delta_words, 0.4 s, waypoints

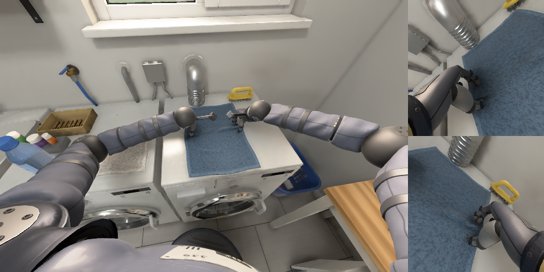R 169 518 498, -1 100 3, -14 -3 99, 39, tips 15 17 124, 24 71 125, 6 71 125, -10 40 66, -21 39 60. L -63 518 466, 0 100 2, 14 2 -99, 40, tips 14 -16 124, 24 -71 125, 7 -72 125, -10 -40 66, -22 -39 59. Base. Head 12 50. Camera 535, 0 77 64, 100 0 0

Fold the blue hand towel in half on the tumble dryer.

R right 1 down 4 away 1 tipaway 0 close 14t500506500i500491500m500492500r500499500l500500501 L left 1 down 4 cw 1 close 13t501493500i499508500m500506501r500500499l500500500 B500500500 E502500
